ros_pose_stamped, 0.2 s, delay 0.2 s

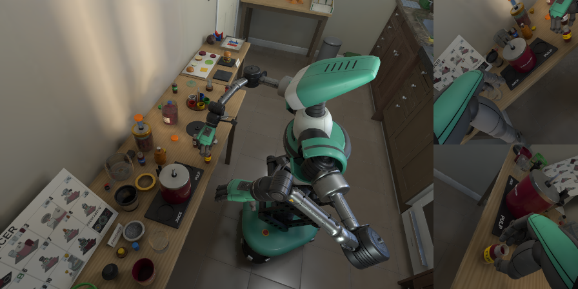R 494 37 82, 0 0 -100, 33 94 0, 29, tips 15 25 124, 24 69 125, 6 70 125, -10 41 66, -22 39 60. L 345 392 280, 0 0 -100, -94 34 0, 96, tips 15 12 123, 21 -106 124, 4 -106 125, -13 -107 122, -28 -104 102. Base. Camera 401 794 996, 4 -66 -75, -99 -13 6
right_pose: {position: {x: 0.4937, y: 0.0373, z: 0.0823}, orientation: {x: -0.170, y: -0.985, z: -0.001, w: 0.001}}
right_gripper: {position: 0.0294}
right_thumb: {thumb_x: 0.0151, thumb_y: 0.0248, thumb_z: 0.1245}
right_index: {index_x: 0.0236, index_y: 0.0688, index_z: 0.1254}
right_middle: {middle_x: 0.0059, middle_y: 0.0695, middle_z: 0.1255}
right_ring: {ring_x: -0.0099, ring_y: 0.0405, ring_z: 0.0662}
right_little: {little_x: -0.0215, little_y: 0.0390, little_z: 0.0599}
left_pose: {position: {x: 0.3455, y: 0.3922, z: 0.2798}, orientation: {x: -0.576, y: 0.817, z: -0.001, w: 0.000}}
left_gripper: {position: 0.0960}
left_thumb: {thumb_x: 0.0151, thumb_y: 0.0120, thumb_z: 0.1231}
left_index: {index_x: 0.0211, index_y: -0.1057, index_z: 0.1242}
left_middle: {middle_x: 0.0040, middle_y: -0.1063, middle_z: 0.1253}
left_ring: {ring_x: -0.0125, ring_y: -0.1069, ring_z: 0.1216}
left_little: {little_x: -0.0281, little_y: -0.1044, little_z: 0.1022}
base: {forward: 0.0000, left: 0.0000, turn_left: 0.000}

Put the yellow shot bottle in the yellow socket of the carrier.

right_pose: {position: {x: 0.4939, y: 0.0372, z: 0.0826}, orientation: {x: -0.170, y: -0.985, z: -0.001, w: 0.001}}
right_gripper: {position: 0.0134}
right_thumb: {thumb_x: 0.0152, thumb_y: 0.0376, thumb_z: 0.1225}
right_index: {index_x: 0.0228, index_y: 0.0602, index_z: 0.1248}
right_middle: {middle_x: 0.0059, middle_y: 0.0610, middle_z: 0.1245}
right_ring: {ring_x: -0.0099, ring_y: 0.0404, ring_z: 0.0643}
right_little: {little_x: -0.0206, little_y: 0.0389, little_z: 0.0580}
left_pose: {position: {x: 0.3456, y: 0.3921, z: 0.2798}, orientation: {x: -0.576, y: 0.817, z: -0.001, w: 0.000}}
